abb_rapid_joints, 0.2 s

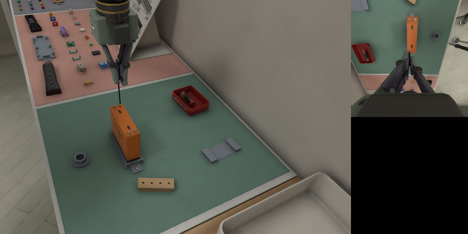R joints -67 112 75 110 65 94 -137, 656 49 200, 1 -1 -100, -100 0 -1, 2. Torso joints 599. Base. Camera 499 -463 551, 40 63 -66, 88 -47 9
MoveAbsJ [-67.0,111.8,75.4,110.0,64.6,94.3,-137.2], vmax, fine, tool0;
g_MoveTo 1.8;
Set_torso [598.8];
Set_base [0.0,0.0,0.0];

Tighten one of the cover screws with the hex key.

MoveAbsJ [-67.1,111.4,75.9,110.5,65.1,93.9,-137.2], vmax, fine, tool0;
g_MoveTo 0.0;
Set_base [-0.2,0.0,0.0];
